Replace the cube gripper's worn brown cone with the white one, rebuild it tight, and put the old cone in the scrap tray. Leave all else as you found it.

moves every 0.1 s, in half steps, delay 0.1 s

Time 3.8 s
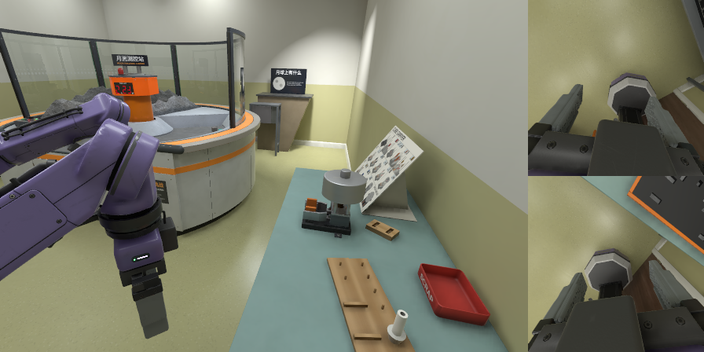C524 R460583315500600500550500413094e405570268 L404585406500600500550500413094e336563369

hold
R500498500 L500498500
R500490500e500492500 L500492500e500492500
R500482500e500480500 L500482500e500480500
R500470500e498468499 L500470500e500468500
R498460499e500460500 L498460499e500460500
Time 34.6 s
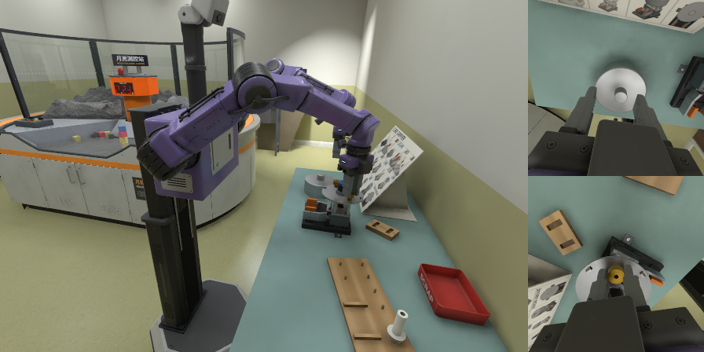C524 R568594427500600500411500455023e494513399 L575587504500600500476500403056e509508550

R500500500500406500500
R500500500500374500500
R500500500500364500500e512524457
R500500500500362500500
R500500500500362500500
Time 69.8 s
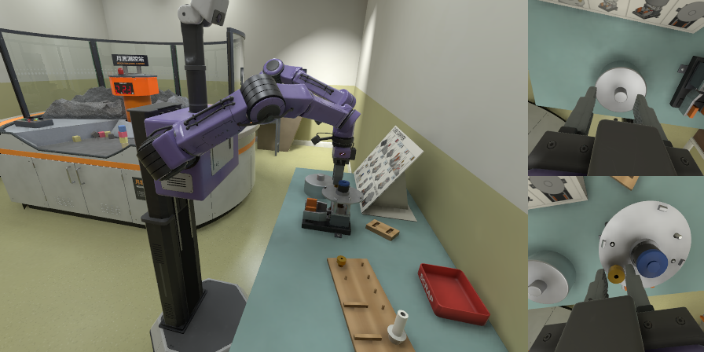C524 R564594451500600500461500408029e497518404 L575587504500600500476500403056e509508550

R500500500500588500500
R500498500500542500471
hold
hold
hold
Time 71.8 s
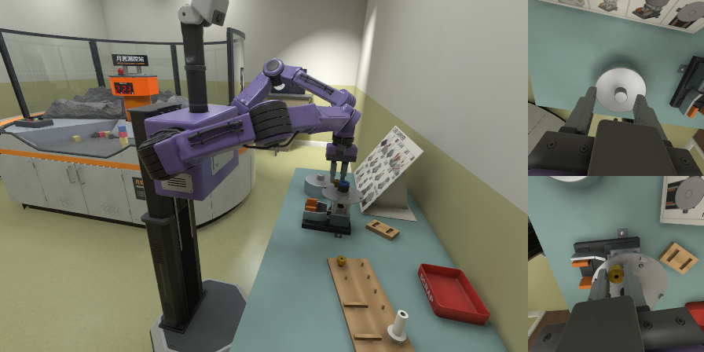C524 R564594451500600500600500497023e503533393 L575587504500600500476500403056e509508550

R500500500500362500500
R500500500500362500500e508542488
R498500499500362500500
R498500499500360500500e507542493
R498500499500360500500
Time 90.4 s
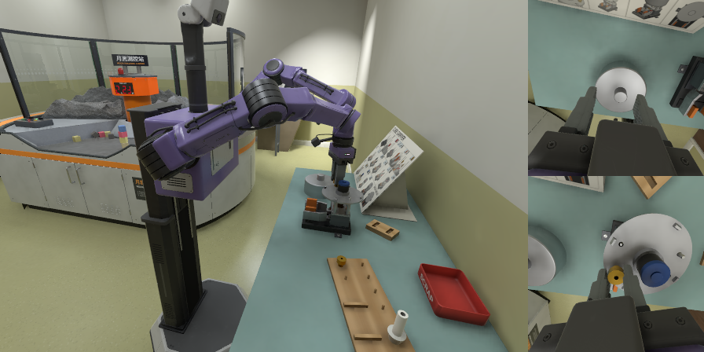C524 R564594451500600500524500403023e500523399 L575587504500600500476500403056e509508550

R500496500500362500500e515538474
R500496500500362500500
R500496500500362500500
R500496500501362498500e512538482
R500496500500362500500
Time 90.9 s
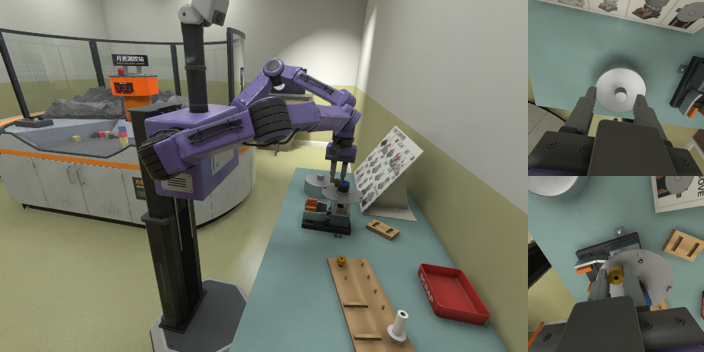C524 R564594451500600500597500476023e503531394 L575587504500600500476500403056e509508550

R500496500500362500500e512542489
R500496500500362500500
R500494500501362498500e509540489
R498494499501362498500
R498494499500362500500e508540496
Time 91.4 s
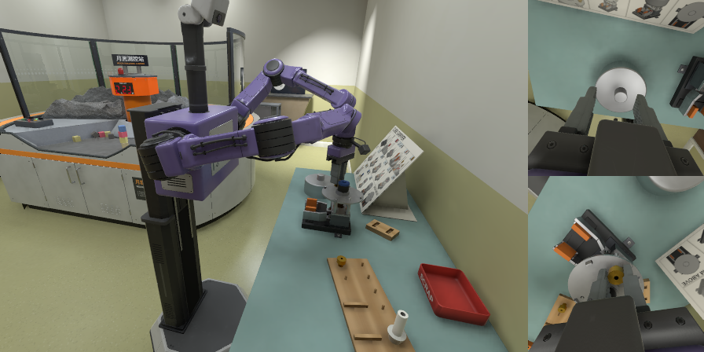C524 R564594451500600500566500575023e505540391 L575587504500600500476500403056e509508550

R498494499500362500500
R498494499500362500500e506538502
R498494499501362498500
R498494499500362500500e506540506
R498498499500362500500
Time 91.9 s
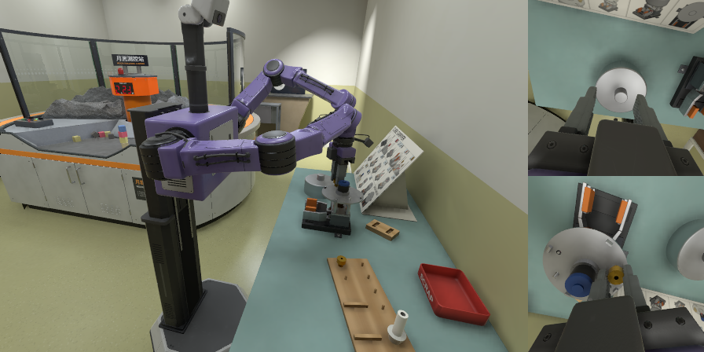C524 R564594451500600500464500593023e507549390 L575587504500600500476500403056e509508550

R500502500500370500500
R500502500500410500500e503528507
R498500499500456500500
hold
hold
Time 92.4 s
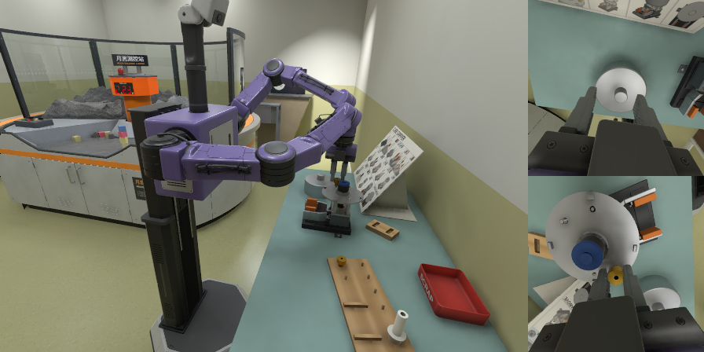C524 R564593451500600500407500537023e507556391 L575587504500600500476500403056e509508550

hold
R498476499
R498452499
R498434499
R498434496500506500500
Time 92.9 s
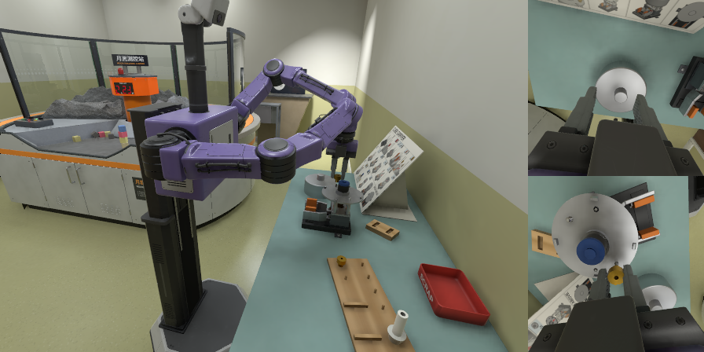C524 R564588451500600501407500536023e507554391 L575587504500600500476500403056e509508550

R496446473500542500500
R494462445500582500500e488458453
R491480427500610500500e481462434
R490492421502618501500e478464432
R489500423502620501500e474462434
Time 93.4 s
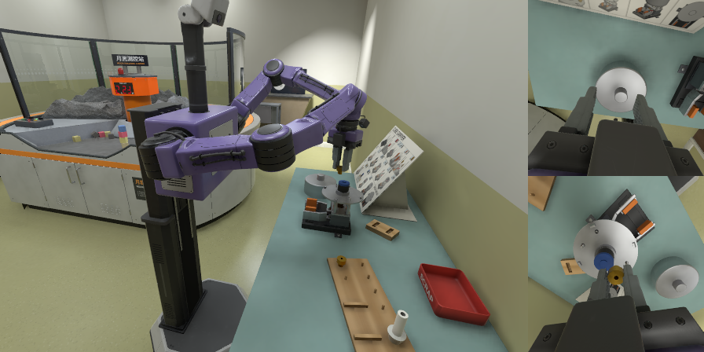C524 R563579442501600500436500577023e505544385 L575587504500600500476500403056e509508550

R490506426501620503500e470468437 L499498494
R490518426499620502500e470474441 L495494458
R491530424499620502500e469480443 L489488416
R491540420500622500500e467486442 L485484386
R491542417502622501500e466486446 L484480376
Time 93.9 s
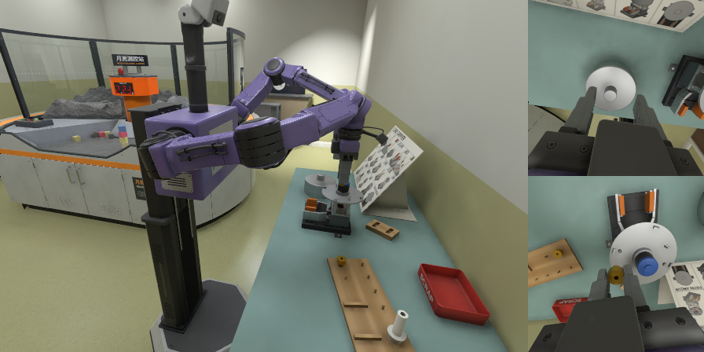C524 R560583425500600500525500597023e498537370 L574585495500600500476500403056e510507545

R491542424502622501500e467490452 L484480376
R491540434500620500500 L482482380
R492540437500620500500 L482482380498498499500
R491540434500620500500e469486467 L482482380
R492540430500622500500e471490468 L483482378
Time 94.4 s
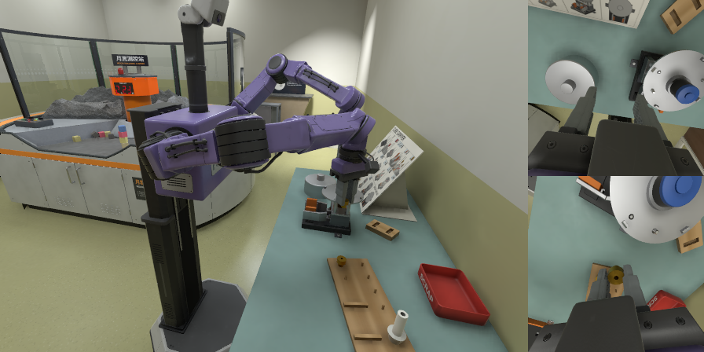C524 R558593408501600500594499535023e490534360 L570581467500600501477501403056e513504526

R490540428501622503500e471492471 L483488378
R492540430502620501500e473490475 L486504385
R492542430500620500500e474490478 L488526400
R491542431500620500500e476492479 L493552435
R491542431499622502500e478492483 L497572469
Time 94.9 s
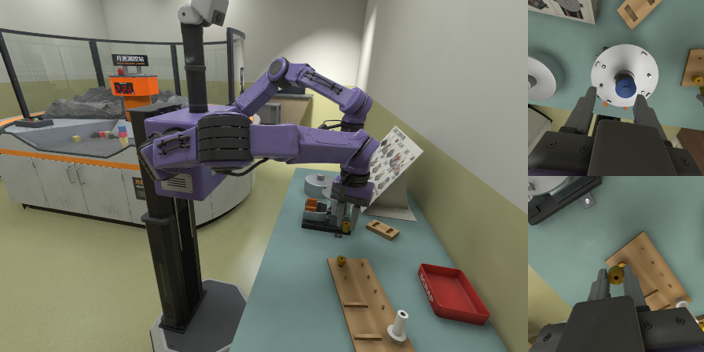C524 R556602392500600500582500443023e484532353 L566582441500600501477501403056e515508506

R491540431500622500500e480492484 L500584493
R493540432500620500500e482492488 L501582503
R493540432500618500500e483494489 L499558504
R492538437500610500500e487496491
R494526455500576500500
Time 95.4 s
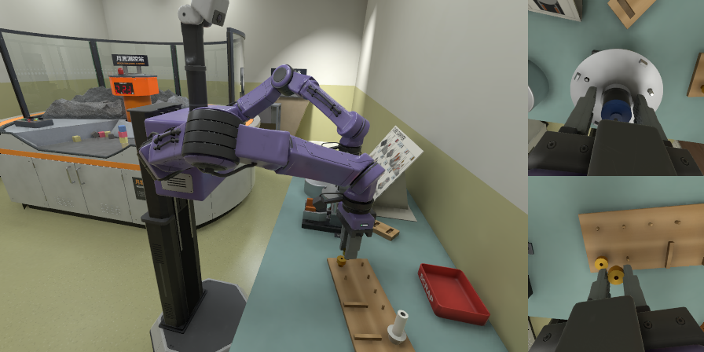C524 R554612376500600500502500400023e479530350 L566598439500600500477500403056e519513502

hold
hold
hold
hold
R500522500 L500472500
